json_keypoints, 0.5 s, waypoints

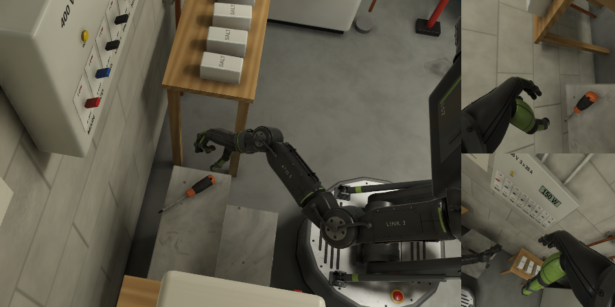R 406 -134 1400, 0 0 -100, 100 0 0, 96, tips 15 -12 123, 21 106 124, 4 106 125, -13 107 122, -28 104 102. L 626 3 686, 45 42 -79, -69 73 -1, 52, tips 15 -14 124, 24 -80 125, 6 -80 125, -10 -40 66, -22 -39 60. Camera 542 636 1931, 1 -47 -88, -99 -15 7
{"right": {"points": [405.8, -134.3, 1520.5, 347.6, -134.3, 1400.6, 463.6, -134.4, 1400.4], "thumb": [14.9, -12.0, 123.1], "index": [21.1, 105.6, 124.2], "middle": [3.9, 106.3, 125.3], "ring": [-12.6, 106.7, 121.6], "little": [-28.2, 104.3, 102.2]}, "left": {"points": [572.0, -46.8, 780.2, 601.6, 29.2, 685.1, 650.9, -22.7, 685.9], "thumb": [15.2, -13.7, 124.2], "index": [23.6, -80.3, 125.1], "middle": [6.1, -80.2, 125.0], "ring": [-9.7, -40.0, 66.3], "little": [-21.6, -39.1, 60.1]}}

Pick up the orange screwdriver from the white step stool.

{"right": {"points": [405.3, -134.2, 1468.4, 347.2, -134.3, 1348.5, 463.2, -134.4, 1348.4]}, "left": {"points": [572.5, -47.1, 729.1, 602.2, 28.8, 634.1, 651.5, -23.1, 635.0], "thumb": [15.3, -13.6, 124.2], "index": [23.6, -80.5, 125.1], "middle": [6.8, -80.2, 124.9], "ring": [-9.8, -40.1, 66.5], "little": [-21.5, -39.1, 60.2]}}
